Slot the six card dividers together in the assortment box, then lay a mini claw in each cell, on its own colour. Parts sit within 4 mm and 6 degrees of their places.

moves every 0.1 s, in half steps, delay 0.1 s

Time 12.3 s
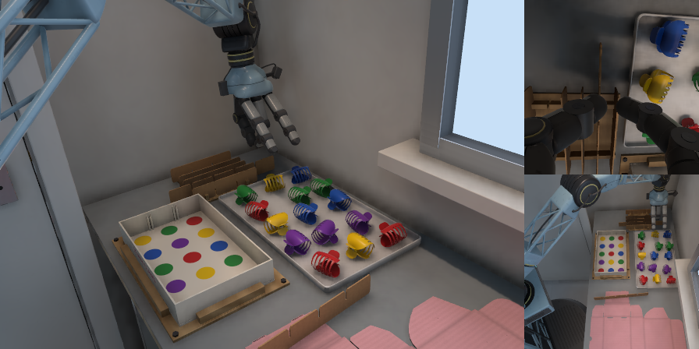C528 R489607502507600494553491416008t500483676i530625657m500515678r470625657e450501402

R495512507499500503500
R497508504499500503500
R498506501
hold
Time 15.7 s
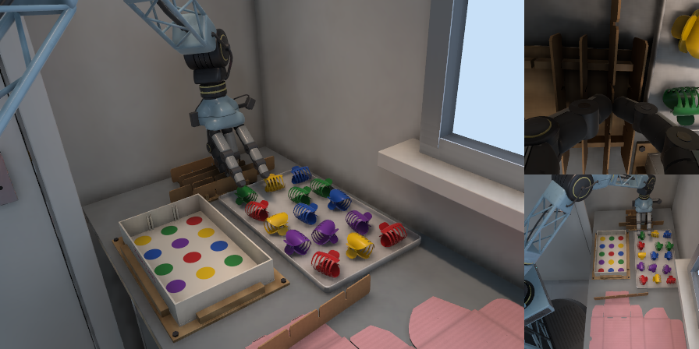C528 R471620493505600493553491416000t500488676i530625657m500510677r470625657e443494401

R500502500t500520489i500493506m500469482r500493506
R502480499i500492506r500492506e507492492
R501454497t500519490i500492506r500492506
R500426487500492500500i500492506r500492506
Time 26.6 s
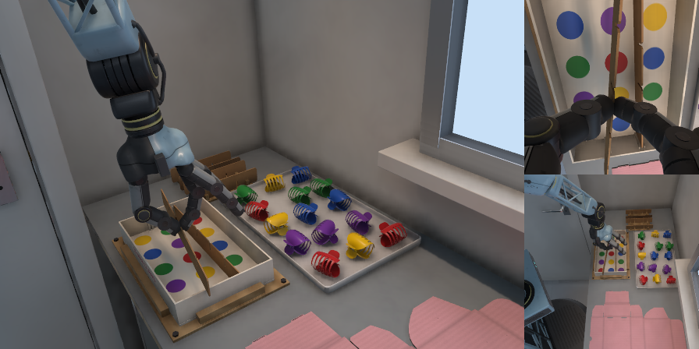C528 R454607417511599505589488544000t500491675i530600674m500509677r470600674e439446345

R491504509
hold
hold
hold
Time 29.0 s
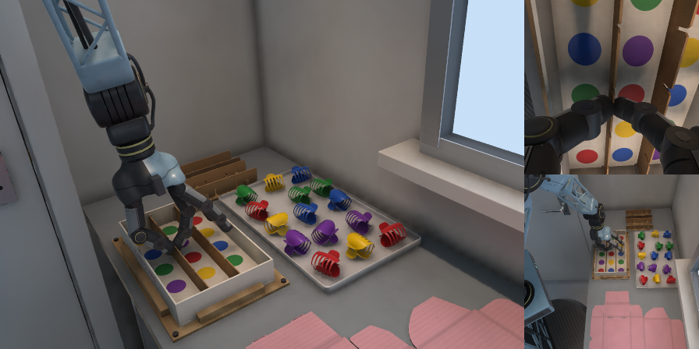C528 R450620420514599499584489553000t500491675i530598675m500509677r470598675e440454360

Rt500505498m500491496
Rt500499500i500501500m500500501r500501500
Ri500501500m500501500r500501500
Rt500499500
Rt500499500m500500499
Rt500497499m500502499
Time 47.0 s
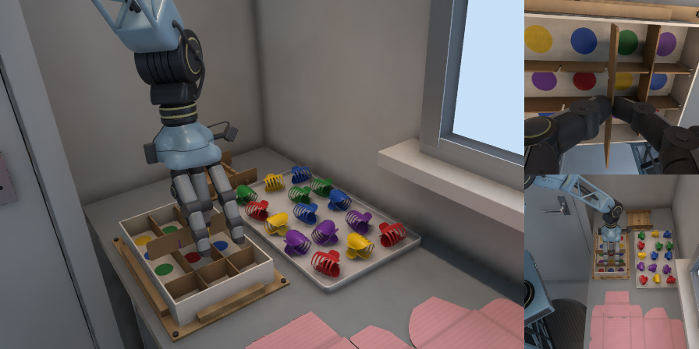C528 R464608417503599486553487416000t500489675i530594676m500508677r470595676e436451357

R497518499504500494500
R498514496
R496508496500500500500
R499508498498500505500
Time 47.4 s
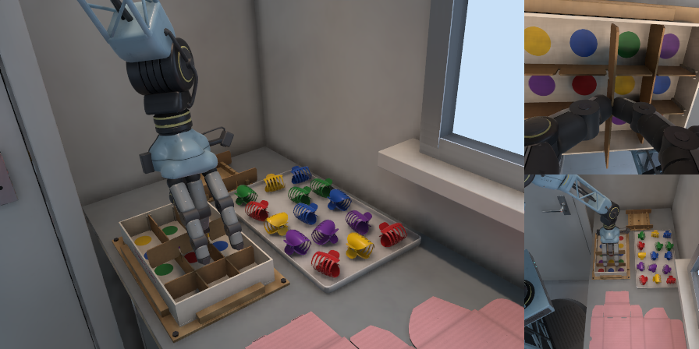C528 R463611417506599488553487416000t500489675i530594676m500508677r470595676e435452358

R502514504496500509500
R504520503496500509500
R503524501496500504500
R503526501
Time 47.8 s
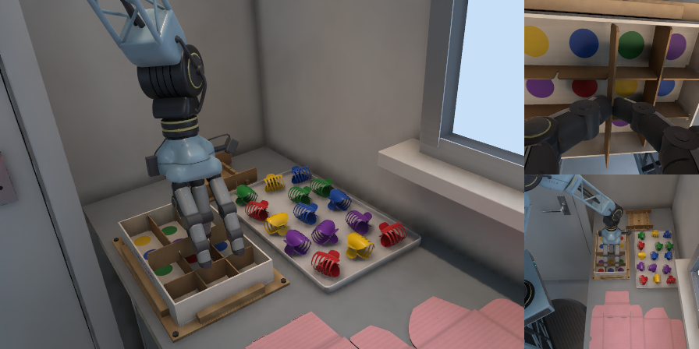C528 R463614417501599485553487416000t500489675i530594676m500508677r470595676e438454361

R503528501
R502526499
R499522498
R500514500
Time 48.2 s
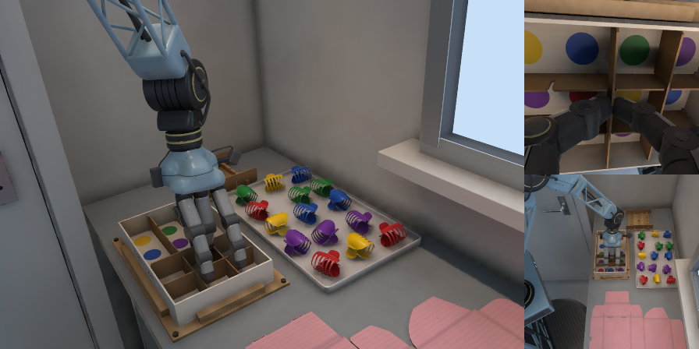C528 R464620417501599485553486416000t500489675i530594676m500508677r470595676e439457365

hold
hold
Rt500515493m500475487
Rt500505498m500491496
Rt500499500m500500501
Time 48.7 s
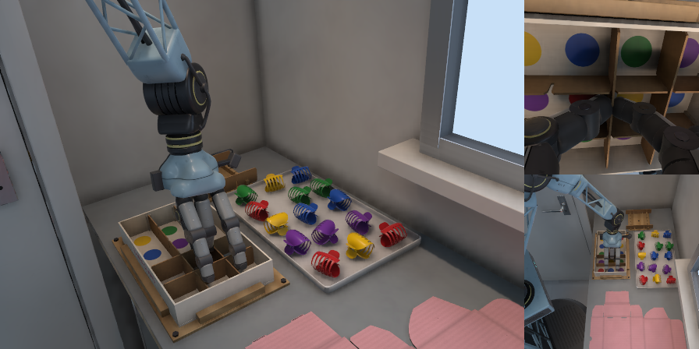C528 R464621417501599485553486416000t500489674i530594676m500508677r470595676e440458366

Rm500501500
Rt500499500
Rt500499500m500500499
Rt500497500i500502499m500502499r500502499
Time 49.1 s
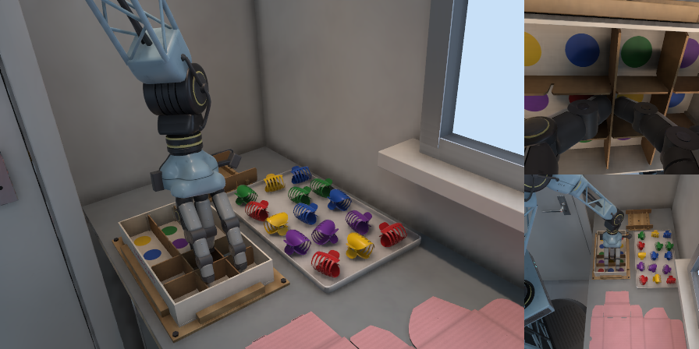C528 R464621417501599485553486416000t500488675i530594676m500511678r470595676e440458366

Rt500493500i500511495m500506500r500511494
Rt500492500i500516491m500507500r500517491
Rt500495501i500520488m500505501r500517490
Ri500518488r500515490
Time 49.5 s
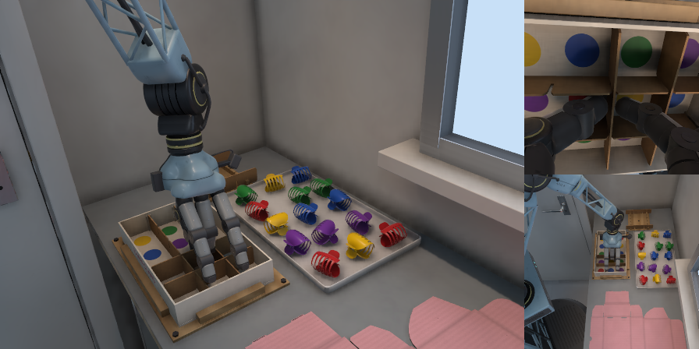C528 R464621417501599485553486416009t500482675i530603672m500515677r470605671e440458366

Ri500514490r500513490
Rr500510492
Ri500504496
hold
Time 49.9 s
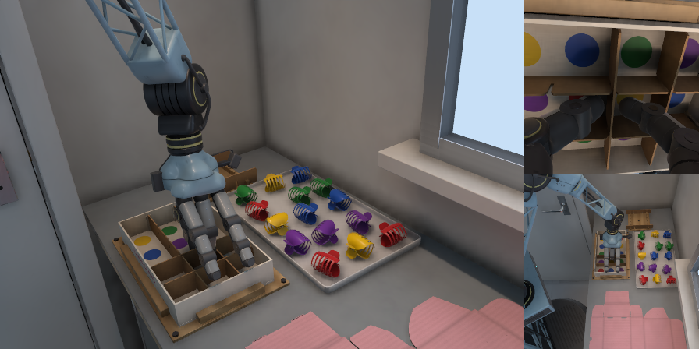C528 R464621417501599485553486416014t500480676i530622659m500517678r470622659e440458366

R500498500t500501500i500502498m500498500r500502499
R496494497t500502499i500501499m500497499
R494486496t500509497i500498502m500487495r500496503
R496468500t500502500i500501500m500498500r500499500
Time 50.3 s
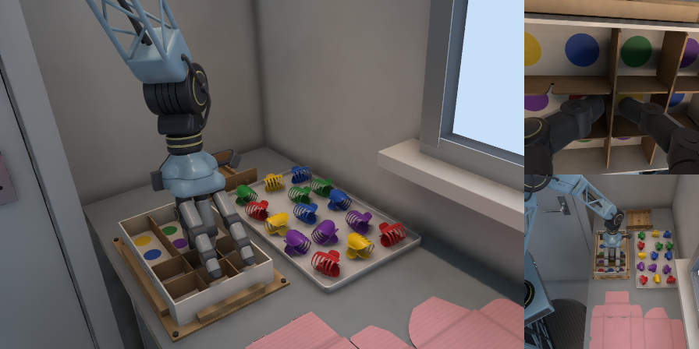C528 R464621417501599485553486416012t500481676i530624657m500516678r470625657e439458366

R502454513t500505499i500498502m500493498r500498501
R513456547502500499500t500498502i500501499m500505503r500503498
R522466588r500502499
R528484618502500499500t500498501e520536548
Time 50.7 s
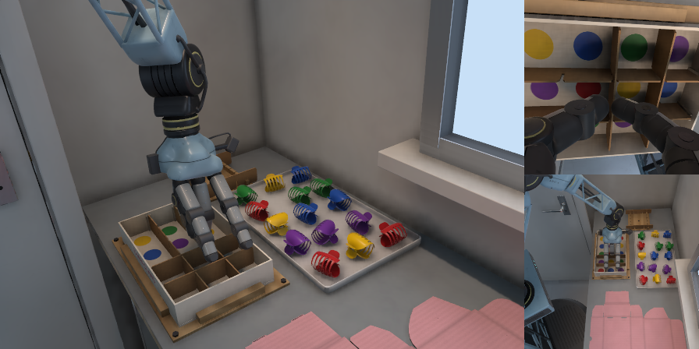C528 R464613421502599486553487416001t500485675i530623658m500510676r470623658e438455362

R531496632504500498500
R534502638506500499500
R531502641506500499500
R533502640505500497500
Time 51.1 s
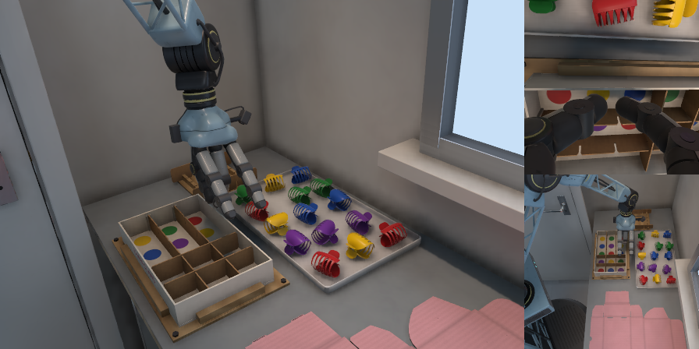C528 R470610447502599487553488416007t500483676i530625657m500514678r470625657e441464375

R535504639507500496500
R534504638507500496500e521580568
R532506630
R525508599505500497500
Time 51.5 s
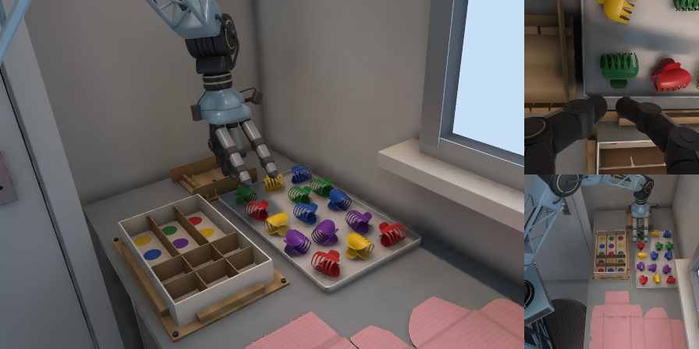C528 R476610476504599490553490416008t500483676i530625657m500514678r470625657e445480390

R514512563
R505506527
R502502508
hold
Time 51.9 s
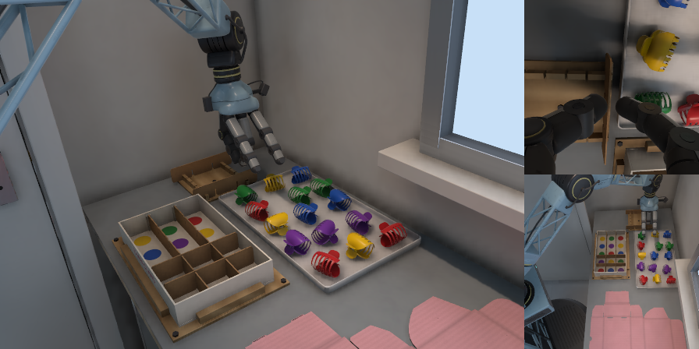C528 R480612491505600491553490416008t500483676i530625657m500514678r470625657e446492398

hold
R489500492
R478504484
R465520475
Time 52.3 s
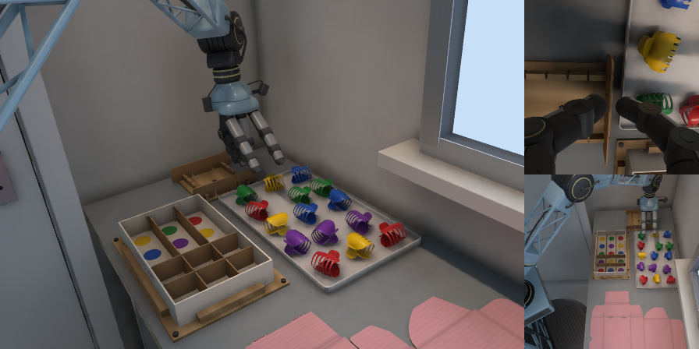C528 R479612491505600492553491416008t500483676i530625657m500514678r470625657e446491397

R463540472
R474546480
R488536490
R499520498
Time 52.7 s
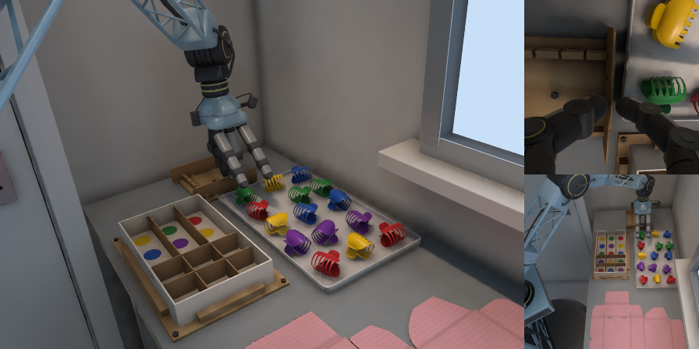C528 R473619486505600492553491416008t500483676i530625657m500514678r470625657e443488397

hold
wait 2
Rt500502500m500498500
Rt500505500m500495500
Rm500494500
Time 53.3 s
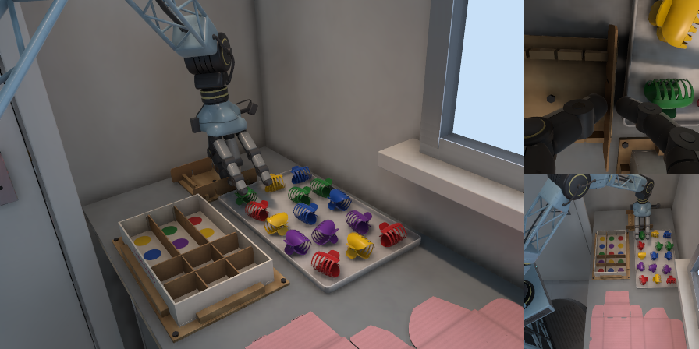C528 R473621486505600492553491416007t500483676i530625657m500514678r470625657e443490397

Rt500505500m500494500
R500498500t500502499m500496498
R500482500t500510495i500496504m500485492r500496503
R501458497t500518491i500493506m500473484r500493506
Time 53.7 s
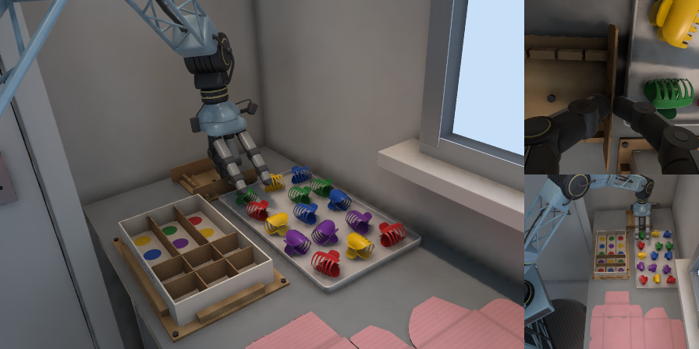C528 R472621486505600492553491416000t500487676i530625657m500509679r470625657e443489397

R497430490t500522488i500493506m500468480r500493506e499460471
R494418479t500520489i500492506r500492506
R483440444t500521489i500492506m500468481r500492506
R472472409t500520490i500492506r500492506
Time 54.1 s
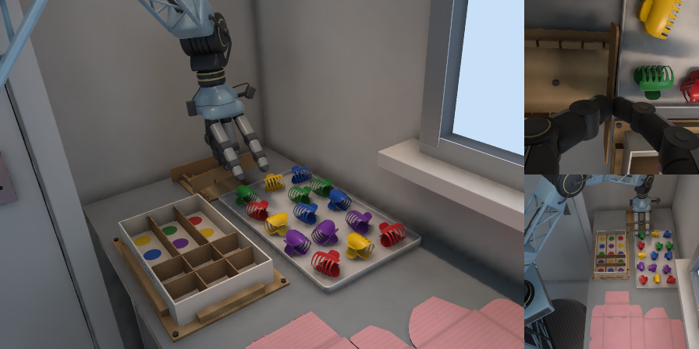C528 R472609483505600493553491415000t500489674i530617663m500508677r470617664e442482392

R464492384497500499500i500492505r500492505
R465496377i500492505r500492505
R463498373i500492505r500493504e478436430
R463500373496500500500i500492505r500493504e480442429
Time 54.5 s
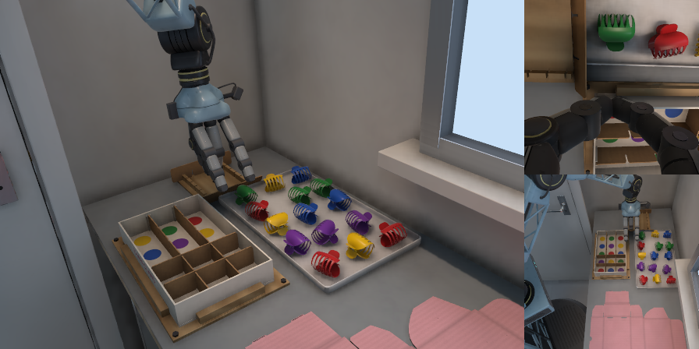C528 R465605462506600492553491416000t500491674i530607670m500506676r470606671e437467379

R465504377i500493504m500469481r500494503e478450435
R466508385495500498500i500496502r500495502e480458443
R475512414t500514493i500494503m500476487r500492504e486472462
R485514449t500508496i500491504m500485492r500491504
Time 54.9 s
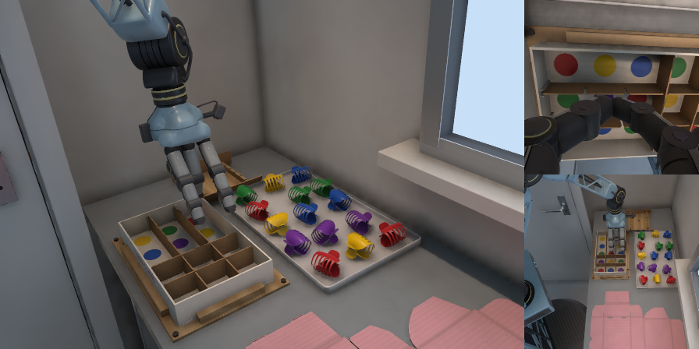C528 R458606436506599491553489416000t500490674i530599675m500507677r470599675e432455364

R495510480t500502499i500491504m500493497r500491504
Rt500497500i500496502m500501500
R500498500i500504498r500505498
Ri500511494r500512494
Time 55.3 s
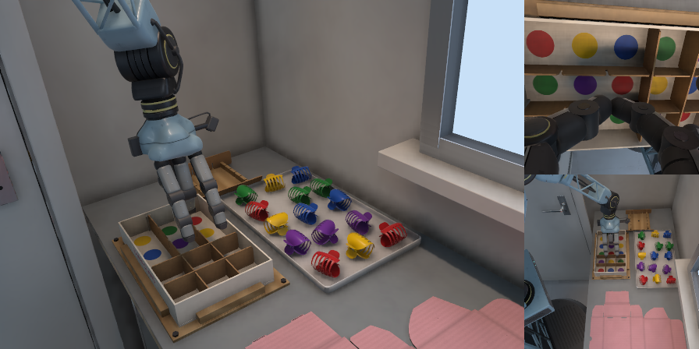C528 R456608430506599490553488416000t500488675i530591679m500508677r470590679e431454362

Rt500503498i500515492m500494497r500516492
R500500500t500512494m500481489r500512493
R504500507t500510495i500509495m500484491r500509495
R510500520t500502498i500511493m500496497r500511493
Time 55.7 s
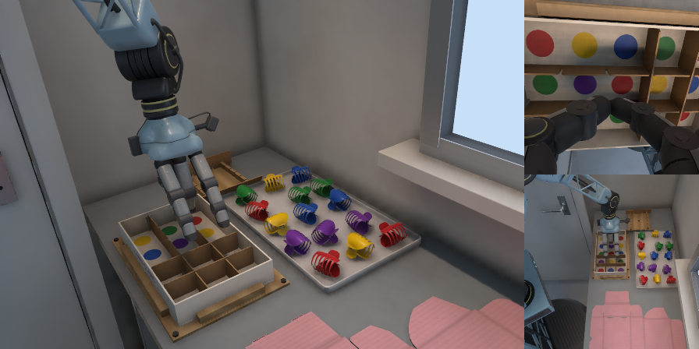C528 R456608430506599490553488416000t500488674i530604672m500506676r470604672e431454362

R523500546t500493502i500515489m500509502r500514490
R538502579501502502500t500490502i500515489m500513503r500515489
R550502604503502501500i500510491m500511503r500511491
R556502615503500501500t500495501m500506501
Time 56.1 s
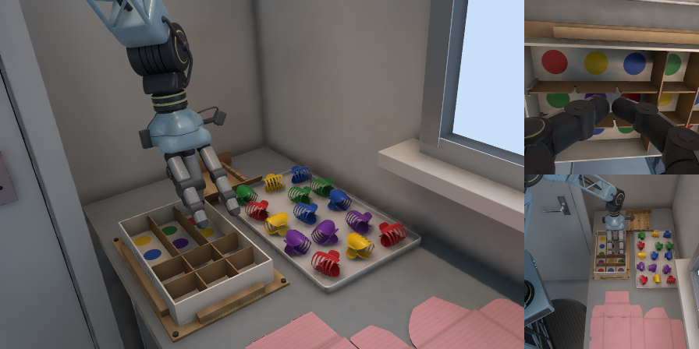C528 R460608439506599490552488416005t500484674i530619661m500513677r470619662e434458368

R557500617t500499501i500502498m500501500e539560563
R558502619503500501500m500499500
R559506616504500500500t500501500r500503497
R555516613504500500500t500502500m500499500r500503497
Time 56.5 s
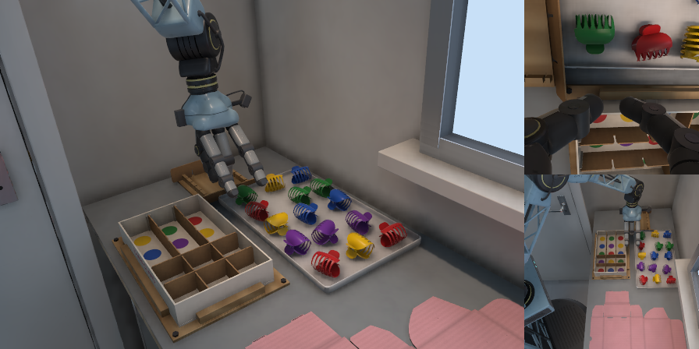C528 R472608463505599490552489415015t500480675i530625657m500518678r470621661e441470381

R545524594m500499500
R530532563503500501500m500499500r500503497
R516524532r500503497
R506512512t500501501m500499500r500503497
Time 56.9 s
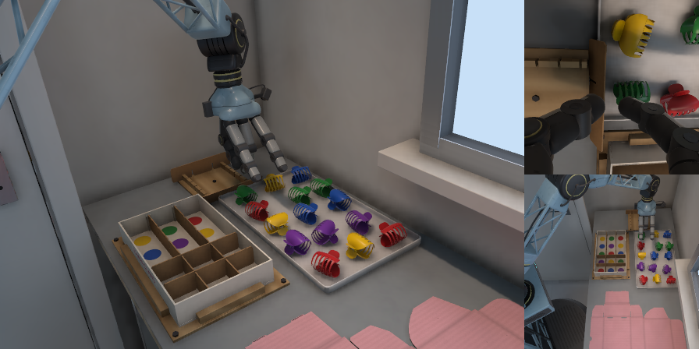C528 R481613482504600491552490415012t500481675i530624657m500517678r470619662e447486394

Rr500506494
Rt500501500r500507494
hold
R493500495r500504497
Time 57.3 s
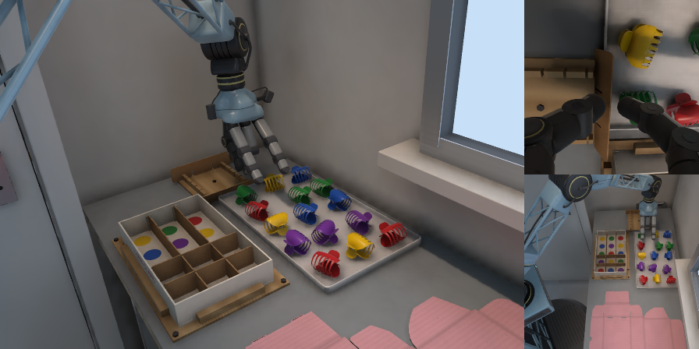C528 R482614484504600492552491415011t500482676i530624657m500516678r470619662e447488395

R479500486r500503497
R462510474
R450528467e483478488
R454542472
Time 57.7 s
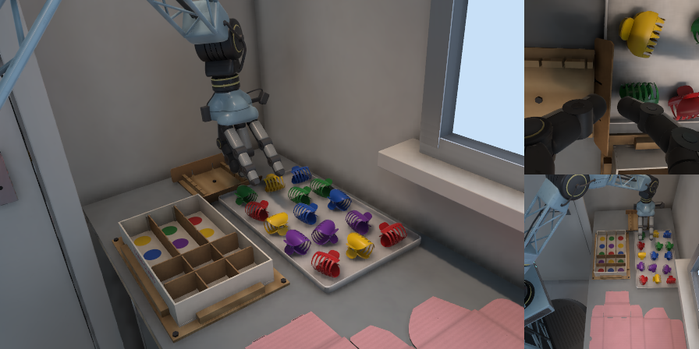C528 R478615481504600492552491415010t500482676i530624657m500516678r470624657e445485393

R476544483
R492534497
R496516506
R494502510
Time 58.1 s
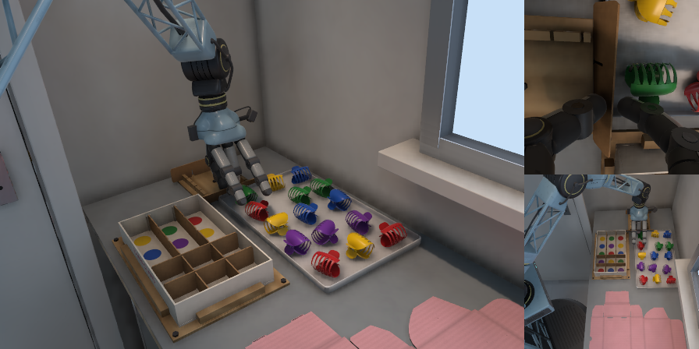C528 R472623478505600492552491415010t500483676i530624657m500516678r470625657e443485394

R492498511
R492500511
R494500510
R496500509
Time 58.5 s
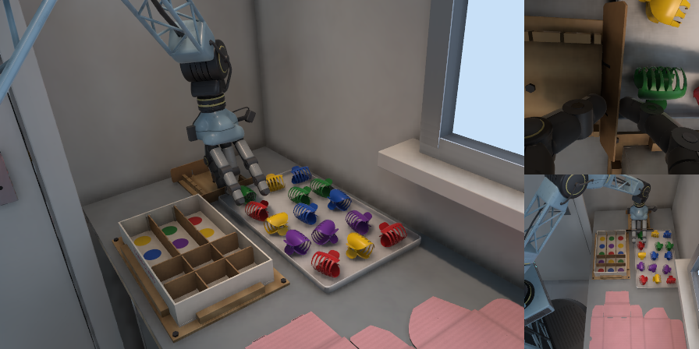C528 R471624480505600492552491415010t500483676i530624657m500516678r470625657e443486395

hold
hold
hold
hold
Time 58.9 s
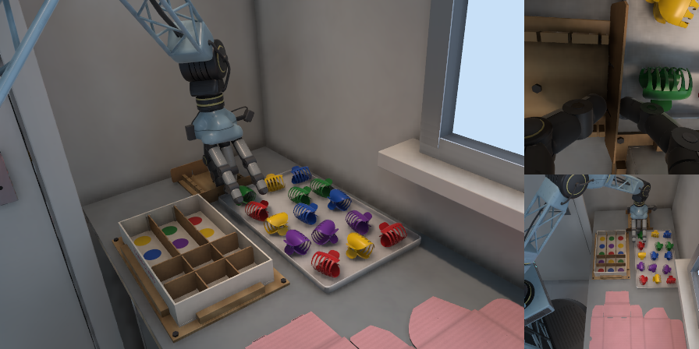C528 R470624481504600492552491415010t500482676i530624657m500516678r470625657e442487396

Rt500502500m500497500
Rt500505500m500495500
Rm500494500
Rt500505500m500494500
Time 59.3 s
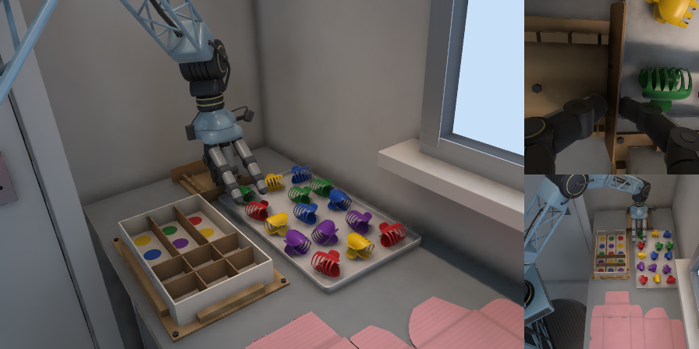C528 R470624481504600492552491415006t500484676i530624657m500514678r470625657e442487396

Rt500505500m500495500
Rt500501500m500498499
Rt500508496i500497503m500485493r500496504
Rt500516491i500494505m500473484r500493506
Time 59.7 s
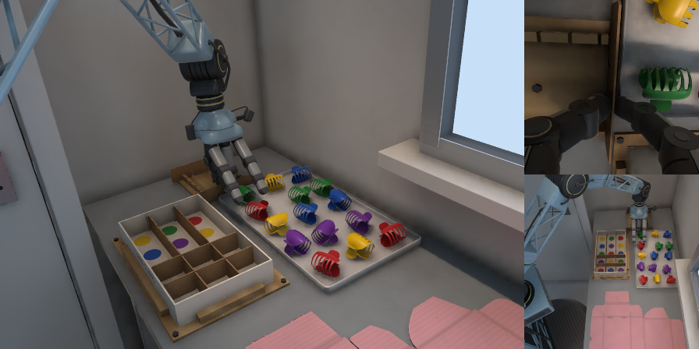C528 R470624481504600492552491415000t500488676i530624657m500510679r470625657e442487396

R500496500t500522488i500493506m500466479r500493506
R500476500t500521489i500492506m500467480r500492506
R499454498i500492506r500492506
R499426494i500492506r500492506
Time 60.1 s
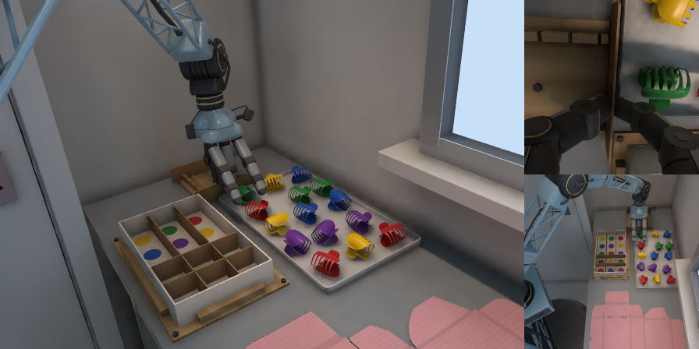C528 R470622481504600492552491415000t500489675i530618663m500508677r470618663e442486395

R495416482i500492505r500492505
R484434450i500492505r500492505
R470466414i500492505r500492505e483432439
R462490389497500499500i500492505r500492505e480430434
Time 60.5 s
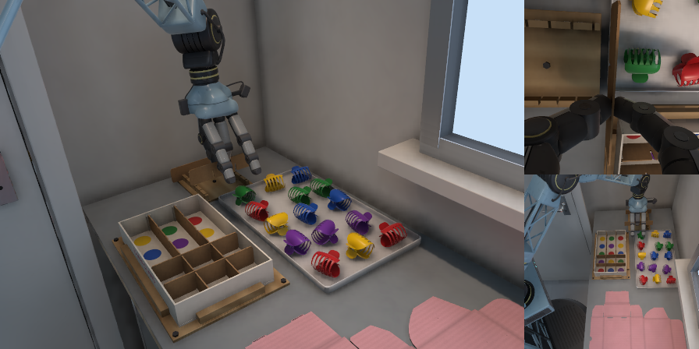C528 R469607476505600493552491415000t500489675i530608669m500508677r470607670e439476388

R461496379i500492504r500493504e476434431
R457498374497500499500e472438431
R456500372496500497500i500495502e472442431
R457504376
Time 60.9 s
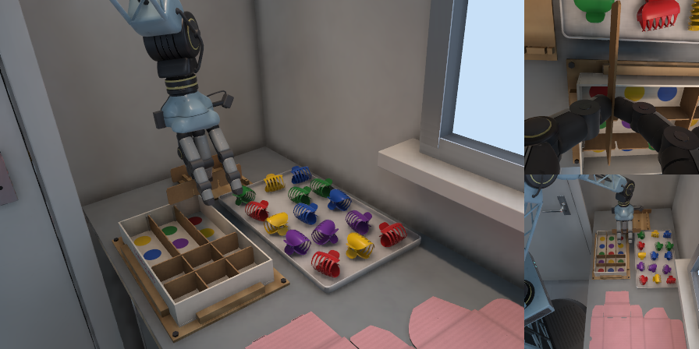C528 R460606452505600492552491415000t500489675i530598675m500508677r470599675e435462373

R461508387496500500500
R473512420
R485514452
R493510481
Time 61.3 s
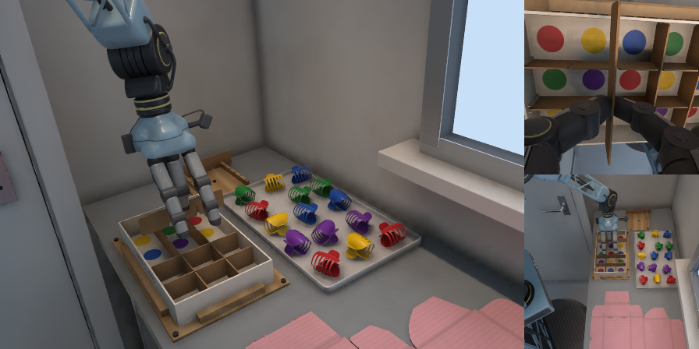C528 R453608430506599491552489416000t500489675i530596676m500508677r470599675e430453361

hold
hold
R500500500499500498500
R500502500500500496500
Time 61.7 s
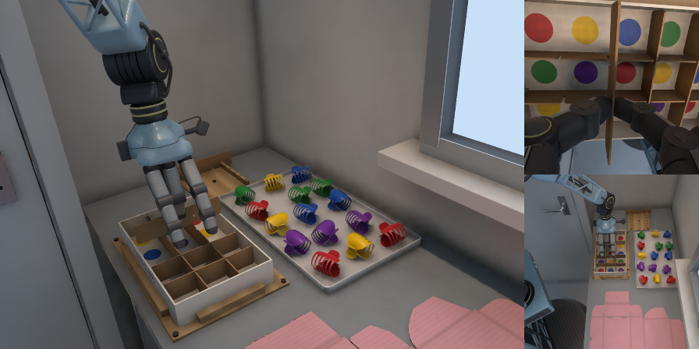C528 R452609427506599490552489416000t500489675i530596676m500508677r470599675e429453361

R497506499500500491500
R497514499502500490500
R498516496503500492500
R498512496
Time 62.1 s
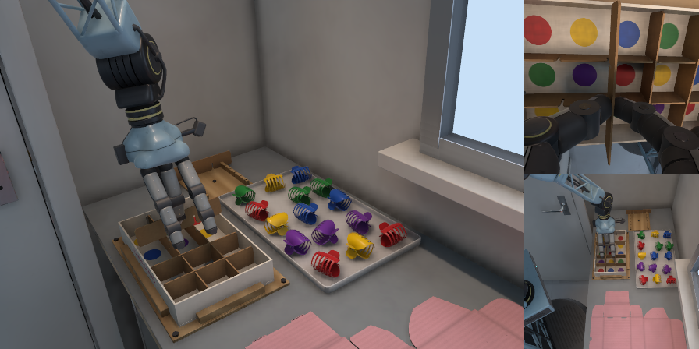C528 R452610427511599491552486415000t500489675i530596676m500508677r470599675e426453362

R497508499500500500500
R498508501496500506500
R501512502496500509500
R503518501495500507500
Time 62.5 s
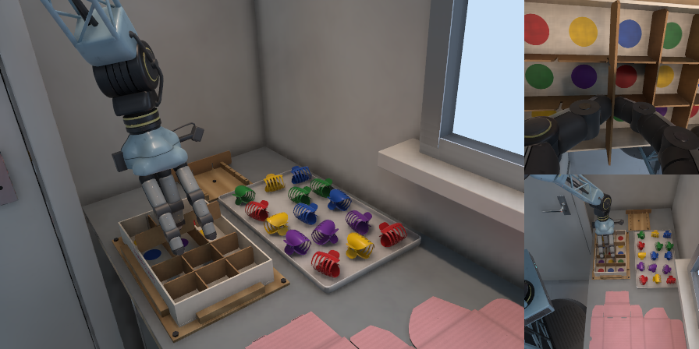C528 R451613427511599491552486415000t500489675i530596676m500508677r470599675e426454364

R503522501497500504500
R503526501499500503500
R502530499
R502528499
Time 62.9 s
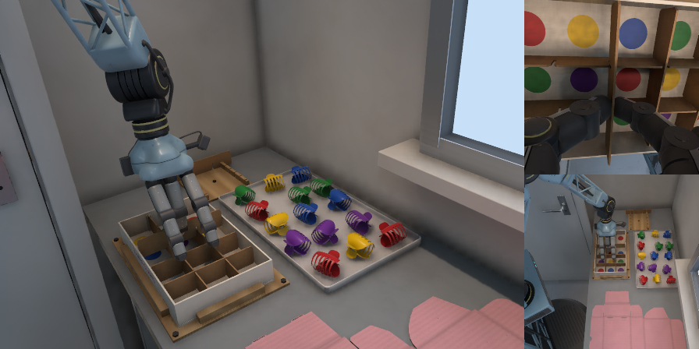C528 R452617427507599488552486416000t500489675i530596676m500508677r470599675e429457367

R500522500
R500512500
hold
hold
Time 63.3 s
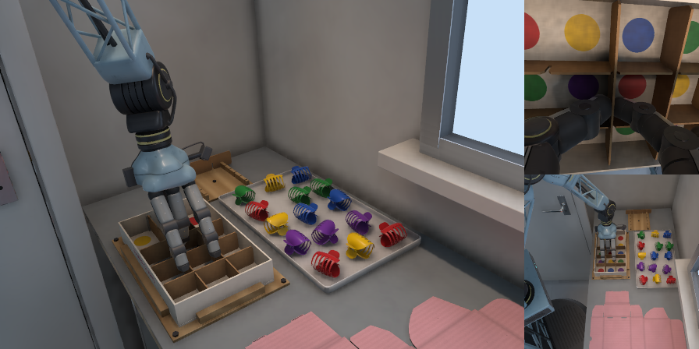C528 R452622427507599488552486416000t500489675i530596676m500508677r470599675e430459371

hold
Rt500511495m500482492
Rt500499500m500499500
Rm500501500
hold
Rt500500499m500500499
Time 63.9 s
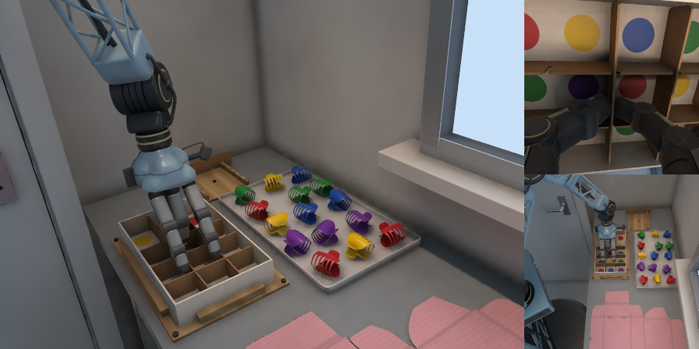C528 R452622427507599488552486416000t500488675i530596675m500510678r470599675e430459371

Rt500499499m500500499
Rt500495500i500502499m500504500r500502499
Rt500492501i500512493m500508500r500513492
Ri500522487r500516490
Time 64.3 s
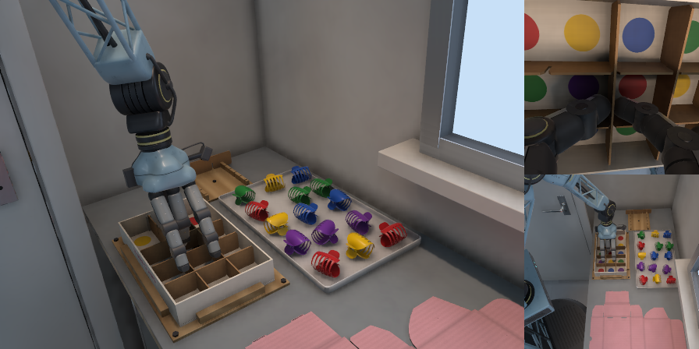C528 R452622427507599488552486416002t500486675i530596675m500511678r470599675e430459371

Rt500497501i500517489m500504501r500516490
Ri500514490m500501500r500514489
Ri500510492r500510492
Ri500507495r500507494
